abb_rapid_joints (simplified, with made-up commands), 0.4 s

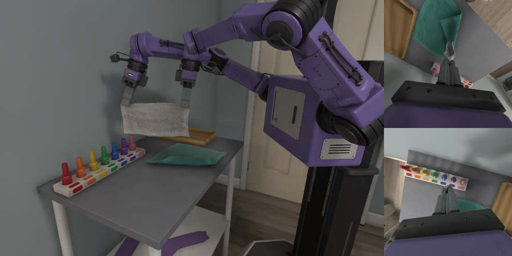R joints 118 11 68 51 -43 -97 -106, 684 -106 239, 34 -5 -94, -13 -99 0, 4. L joints 138 2 64 81 -18 -88 82, 471 -76 239, 13 -8 -99, 14 99 -6, 4. Torso joints 629. Base. Camera 518 706 390, -9 -95 -29, -100 9 2
T_ROB_R: MoveAbsJ [118.0,10.7,67.5,51.3,-43.1,-96.7,-106.4], v10, fine, tool0;
T_ROB_R: g_MoveTo 3.5;
T_ROB_L: MoveAbsJ [137.8,2.3,64.2,80.7,-17.5,-88.2,82.3], v10, fine, tool0;
T_ROB_L: g_MoveTo 3.5;
Set_torso [628.8];
Set_base [0.0,0.0,0.0];

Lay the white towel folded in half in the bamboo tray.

T_ROB_R: MoveAbsJ [118.0,10.4,67.4,51.0,-43.0,-96.8,-105.9], v500, fine, tool0;
T_ROB_R: g_MoveTo 0.0;
T_ROB_L: MoveAbsJ [137.8,2.4,64.3,81.0,-17.6,-88.1,82.1], v300, fine, tool0;
T_ROB_L: g_MoveTo 0.0;
Set_base [0.0,0.0,-13.4];
